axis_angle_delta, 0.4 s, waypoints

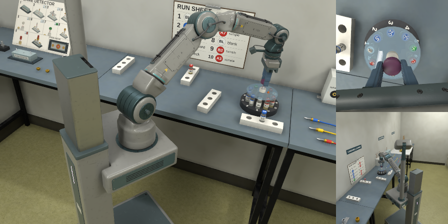R 691 -71 989, 0 0 -100, 59 81 0, 34. Base. Camera -390 -806 1651, 49 66 -57, 82 -56 5

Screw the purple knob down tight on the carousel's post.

position: 0.1 0.1 -1.5; gripper: 0.1
base: 0.0 0.0 0.0
